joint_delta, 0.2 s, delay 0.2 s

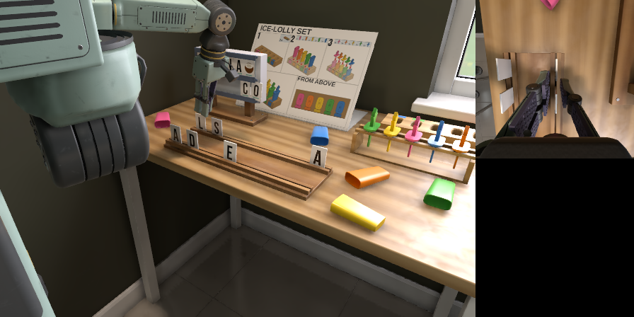R joints -85 107 95 99 87 89 64, 636 359 97, -5 25 -97, 97 22 1, 17. Torso joints 605. Camera 123 -398 426, 56 68 -48, 76 -65 -2

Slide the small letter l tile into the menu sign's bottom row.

R507499506494500504501500
